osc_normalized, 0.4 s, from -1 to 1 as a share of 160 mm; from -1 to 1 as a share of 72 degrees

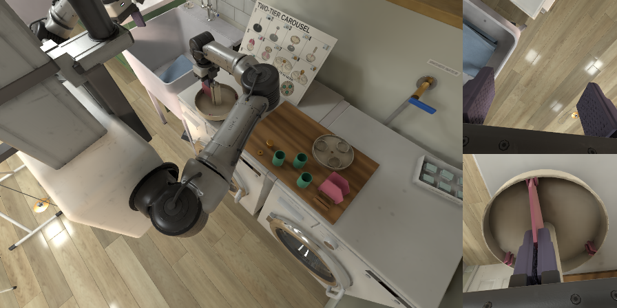R 494 140 127, 0 -1 -100, 100 -9 0, 2. L 375 377 320, 7 -19 -98, -94 -34 0, 94. Base. Camera 37 -388 770, 35 31 -88, 64 -77 -2

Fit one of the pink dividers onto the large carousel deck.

[0.002, 0.001, -0.003, 0.000, 0.000, 0.000, 0.66, 0.000, 0.000, 0.000, 0.000, 0.000, 0.000, -1.00, 0.000, 0.000, 0.000]
